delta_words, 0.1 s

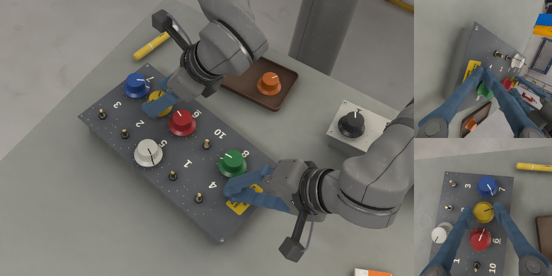R -63 729 524, -47 86 22, 45 2 89, 44. L 70 750 349, -64 70 32, -62 -71 32, 0. Camera 815, 3 86 51, 100 -3 0

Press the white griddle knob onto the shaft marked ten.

R left 1 up 10 near 2 tipaway 0 L right 1 down 17 away 1 tipright 1
